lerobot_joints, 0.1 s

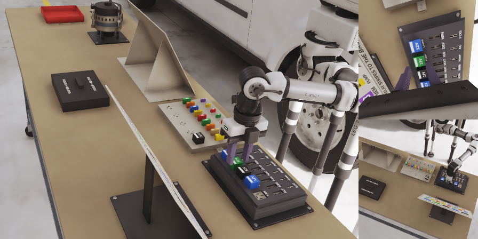R joints -80 101 84 102 78 94 67, 680 233 71, 0 0 -100, -100 0 0, 38. Torso joints 588. Base. Camera 1222 896 687, -40 -75 -52, -90 42 9
{"j1.pos": -79.8, "j2.pos": 101.1, "j3.pos": 83.5, "j4.pos": 101.7, "j5.pos": 77.8, "j6.pos": 94.2, "j7.pos": 67.1, "grip.pos": 34, "t1.pos": 588.1, "forward.pos": 0.0, "left.pos": 0.0, "turn_left.pos": 0.0}

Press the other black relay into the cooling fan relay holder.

{"j1.pos": -75.9, "j2.pos": 101.8, "j3.pos": 83.3, "j4.pos": 105.8, "j5.pos": 76.6, "j6.pos": 93.3, "j7.pos": 59.2, "grip.pos": 34, "t1.pos": 588.1, "forward.pos": 0.0, "left.pos": 0.1, "turn_left.pos": 0.0}
